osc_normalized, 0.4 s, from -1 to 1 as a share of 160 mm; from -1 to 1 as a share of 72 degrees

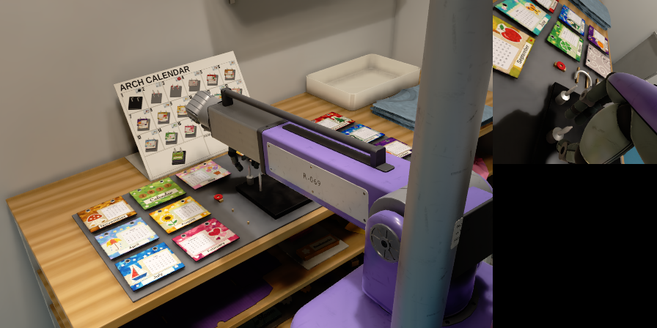R 697 -169 86, 0 0 -100, -31 -95 0, 27, tips 15 26 122, 23 68 123, 7 69 123, -9 31 77, -18 32 69. Base. Camera -244 536 785, 69 -51 -51, -63 -78 -6

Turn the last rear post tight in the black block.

[0.001, -0.005, 0.069, 0.000, 0.000, 0.000, 0.41, 0.000, 0.000, 0.000, 0.000, 0.000, 0.000, 0.000, 0.000, 0.000, 0.000, 0.000, 0.000, -0.003, -0.002, 0.010, 0.000, 0.000, 0.000]
